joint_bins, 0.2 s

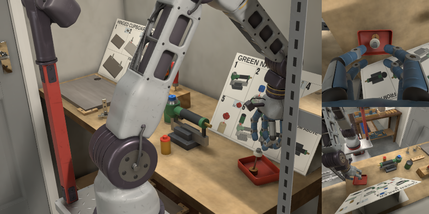R joints 7 24 114 9 48 -85, 757 -28 117, -8 12 -99, 31 95 9, 36, tips 19 -26 147, 18 26 147, -18 26 147, -18 -26 147. Torso joints 386. Camera -124 -750 744, 53 74 -41, 80 -60 -6

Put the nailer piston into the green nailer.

128 130 129 130 126 126 73 128 128 128 128 128 128 128 127 128 128 128 128 128
